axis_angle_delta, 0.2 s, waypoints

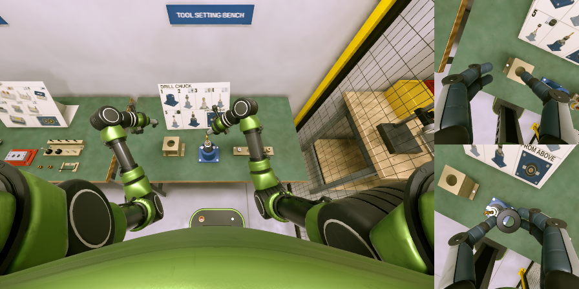R 515 4 1131, 33 21 -92, 53 -85 0, 33, tips 0 -23 144, 12 26 146, -12 28 146. L 522 339 1137, 32 11 -94, 34 -94 0, 47, tips 0 33 146, 12 -31 146, -12 -31 147. Base. Head 0 63. Camera 97 1 1809, 45 0 -89, 0 -100 0

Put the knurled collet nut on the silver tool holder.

right position: -1.6 4.6 -0.8; rotation: -0.01 0.01 1.00 7.0; gripper: 1.9; thumb: 0.0 2.2 -0.8; index: 0.0 -2.2 -0.7; middle: 0.0 -1.5 -0.4
left position: 0.1 0.0 0.0; rotation: -0.94 0.32 -0.14 0.3; gripper: 4.7; thumb: 0.0 -0.1 0.0; index: 0.0 0.0 0.0; middle: 0.0 -0.1 0.0
base: 0.0 0.0 0.0
head: -0.2 -0.2
